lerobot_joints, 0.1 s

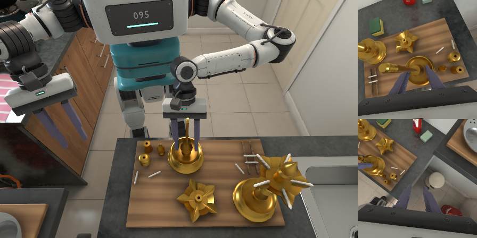R joints 80 59 -58 120 -97 98 41, 457 -239 219, 33 10 -94, 28 -96 0, 40. L joints 83 30 -89 115 -120 86 67, 478 73 93, 41 -4 -91, -31 -95 -10, 54. Torso joints 378. Base. Camera 781 -15 675, -58 12 -81, 21 98 -1
{"right_j1.pos": 80.2, "right_j2.pos": 58.7, "right_j3.pos": -58.0, "right_j4.pos": 120.5, "right_j5.pos": -96.6, "right_j6.pos": 98.3, "right_j7.pos": 41.5, "right_grip.pos": 31, "left_j1.pos": 83.1, "left_j2.pos": 30.4, "left_j3.pos": -89.1, "left_j4.pos": 115.4, "left_j5.pos": -120.4, "left_j6.pos": 85.8, "left_j7.pos": 66.7, "left_grip.pos": 42, "t1.pos": 378.5, "forward.pos": 0.0, "left.pos": 0.0, "turn_left.pos": 0.0}

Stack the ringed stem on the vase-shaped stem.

{"right_j1.pos": 80.0, "right_j2.pos": 58.8, "right_j3.pos": -58.1, "right_j4.pos": 120.6, "right_j5.pos": -96.7, "right_j6.pos": 98.2, "right_j7.pos": 41.5, "right_grip.pos": 31, "left_j1.pos": 85.5, "left_j2.pos": 31.6, "left_j3.pos": -87.9, "left_j4.pos": 119.6, "left_j5.pos": -117.5, "left_j6.pos": 88.4, "left_j7.pos": 68.8, "left_grip.pos": 42, "t1.pos": 379.9, "forward.pos": -0.1, "left.pos": 0.0, "turn_left.pos": 0.0}
